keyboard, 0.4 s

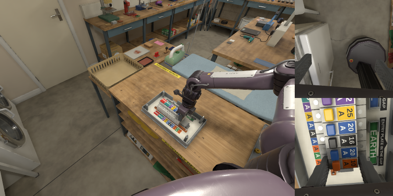R 215 650 419, 0 100 0, 71 0 70, 48. L -513 371 62, 0 100 0, 84 0 55, 110. Base. Head -21 49. Camera 1592, 0 75 66, 100 0 0

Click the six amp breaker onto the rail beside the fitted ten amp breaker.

R> z6 L> a1 s1
